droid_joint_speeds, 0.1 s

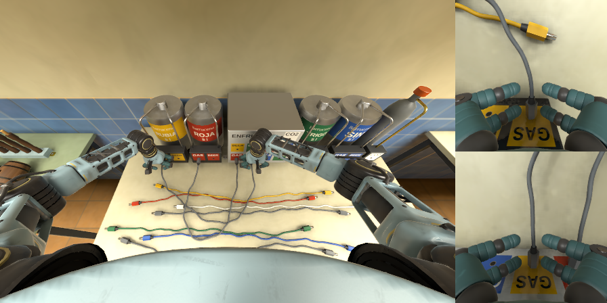R joints 50 27 -78 78 55 -75 -40, 487 -122 50, 4 0 -100, -3 100 0, 26, tips 19 -21 109, 19 21 109, -19 21 109, -19 -21 109. L joints 43 51 -68 79 63 -68 -61, 486 327 46, 4 0 -100, -2 100 0, 27, tips 19 21 109, 19 -22 109, -19 -21 109, -19 21 109. Torso joints 868. Base. Head 0 56. Camera 127 2 716, 56 0 -83, 0 -100 0

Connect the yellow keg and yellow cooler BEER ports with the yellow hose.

[-0.27, 0.72, 0.22, 0.74, 0.03, -0.11, 0.89, 0.76, 0.000, 0.000, 0.000, 0.000, 0.000, 0.000, 0.000, 0.000, 0.000, 0.000, 0.000, 0.000, -0.22, 0.40, 0.10, 0.71, -0.07, -0.08, 1.11, 0.76, 0.000, 0.000, 0.000, 0.000, 0.000, 0.000, 0.000, 0.000, 0.000, 0.000, 0.000, 0.000, -0.001, 0.000, 0.000, 0.00, 0.00, 0.00]
